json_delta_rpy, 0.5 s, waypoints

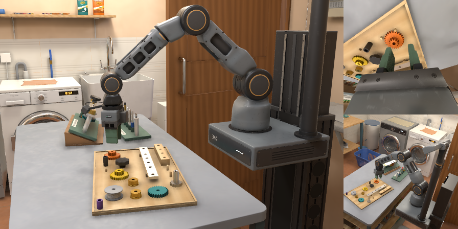R 555 -79 73, -1 0 -100, -46 -89 1, 35. Base. Camera 804 1060 439, -36 -90 -24, -93 38 0

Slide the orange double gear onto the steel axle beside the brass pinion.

{"arm": {"position": {"x": 8.7, "y": 15.0, "z": -18.0}, "rotation": {"roll": 0.2, "pitch": -0.2, "yaw": 0.4}}}
